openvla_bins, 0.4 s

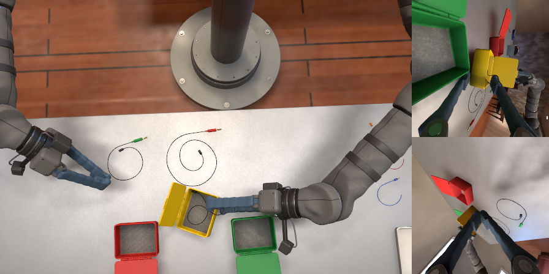R -236 102 838, 66 51 54, -18 -59 78, 0. L 32 163 868, -86 12 49, -50 -29 -82, 53. Camera 929, 0 -16 -99

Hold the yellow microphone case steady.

128 128 128 128 128 128 0 131 127 127 128 128 128 109
